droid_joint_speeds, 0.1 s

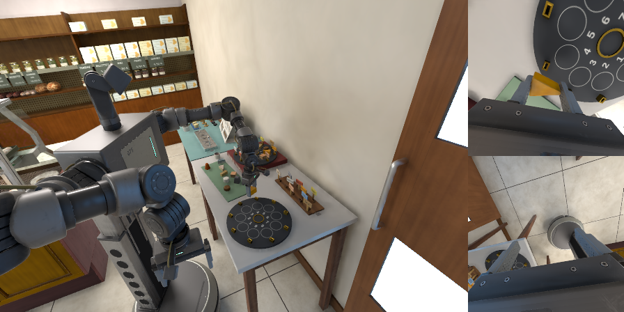R joints 135 52 -130 129 -72 19 -137, 411 -360 1141, 0 0 -100, -88 -47 0, 110. L joints 94 26 -121 96 -61 1 -45, 526 224 926, 0 0 -100, -41 -91 0, 52. Torso joints 833. Base. Camera 628 -663 1667, -17 85 -50, 99 14 -9

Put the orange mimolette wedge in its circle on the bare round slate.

[-0.02, 0.00, -0.01, -0.04, 0.00, -0.01, -0.04, 0.00, 0.01, -0.59, -0.17, -0.82, 0.12, 0.47, -1.47, 0.54, 0.001, 0.000, 0.000, 0.00]
